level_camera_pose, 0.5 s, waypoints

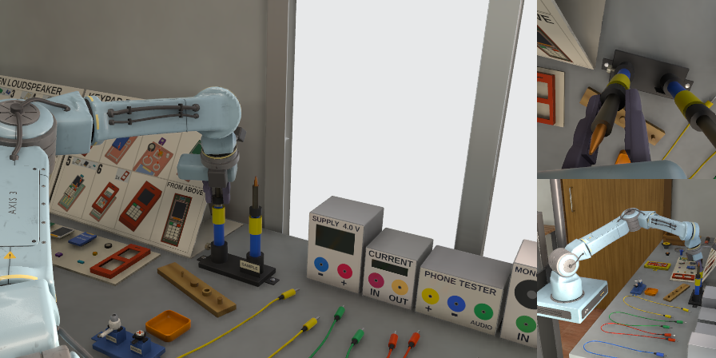R -79 418 1025, 3 94 34, 100 0 -10, 22. Camera 568, 1 35 94, 100 -2 0
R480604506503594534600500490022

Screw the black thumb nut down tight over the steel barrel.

R478604505531593519553500415012
